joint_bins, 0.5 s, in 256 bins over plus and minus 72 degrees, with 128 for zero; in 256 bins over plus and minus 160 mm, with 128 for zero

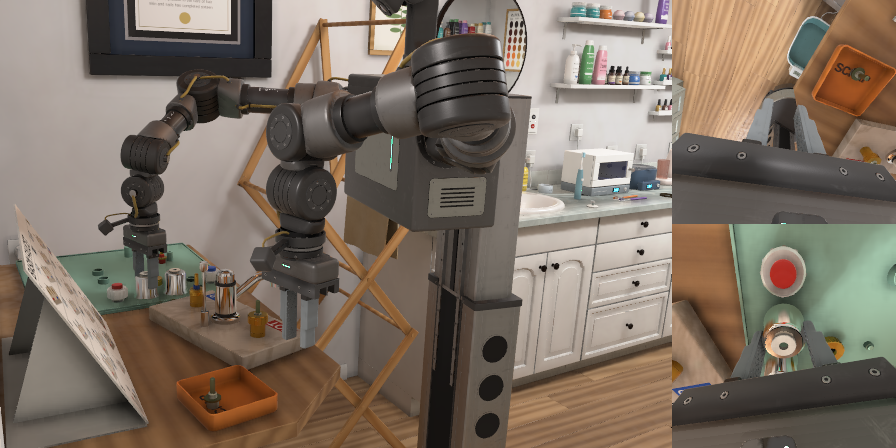R joints 96 27 -124 86 -59 7 -56, 567 -265 46, 0 0 -100, 43 -90 0, 47. L joints 118 57 -126 129 -72 5 3, 402 375 165, 0 0 -100, 43 -90 0, 28. Torso joints 784. Base. Camera 662 1221 550, -33 -91 -24, -94 34 3

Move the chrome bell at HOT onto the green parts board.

128 128 128 127 128 129 127 153 128 128 128 128 128 128 128 65 128 128 128 128
